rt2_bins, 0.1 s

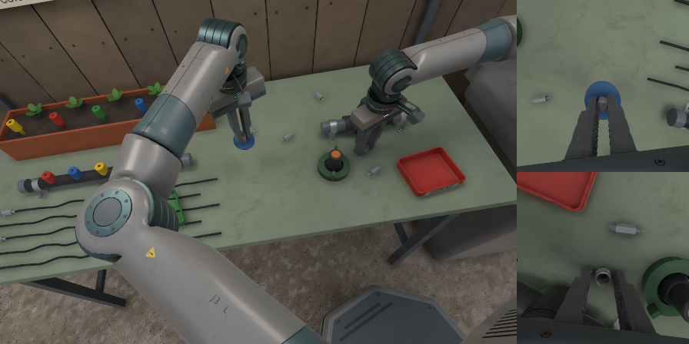R 549 -145 21, 0 0 -100, 0 100 0, 32. L 693 146 134, 0 0 -100, 0 100 0, 13. Base. Camera 250 300 706, 49 -20 -85, -50 -86 -9

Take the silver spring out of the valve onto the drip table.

0 128 128 128 128 128 128 181 128 128 128 128 128 128 233 128 128 128
